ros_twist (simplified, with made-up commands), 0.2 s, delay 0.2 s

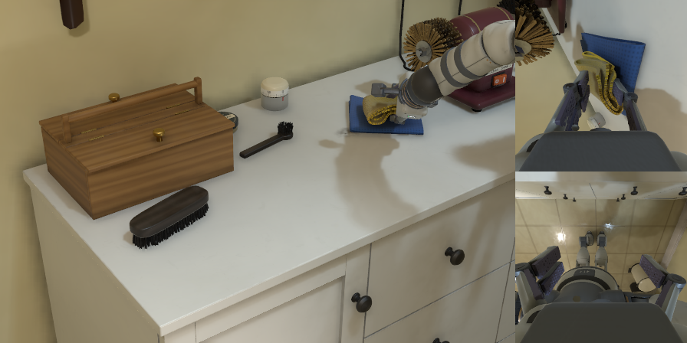R 270 -74 264, 0 0 -100, 0 -100 0, 120. L 682 107 53, 71 -38 -59, -43 44 -79, 40. Camera -424 1227 814, 71 -49 -51, -57 -82 -1

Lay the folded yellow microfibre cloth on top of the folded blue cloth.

right_twist: {linear: {x: 0.000, y: 0.000, z: 0.000}, angular: {x: 0.00, y: 0.00, z: 0.00}}
right_gripper: {position: 0.120}
left_twist: {linear: {x: -0.078, y: 0.063, z: 0.046}, angular: {x: 0.00, y: 0.04, z: 0.00}}
left_gripper: {position: 0.041}
